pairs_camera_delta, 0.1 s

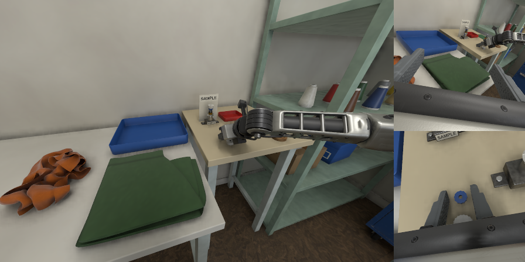R 119 18 546, -21 20 96, 96 -13 24, 36. L -330 77 100, 48 -37 80, 88 21 -43, 110. Base. Camera 299, 0 -87 -49

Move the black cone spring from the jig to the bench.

R: position x=+0 y=-21 z=-12 | base forward=+0 left=+0 turn_left=+0.0
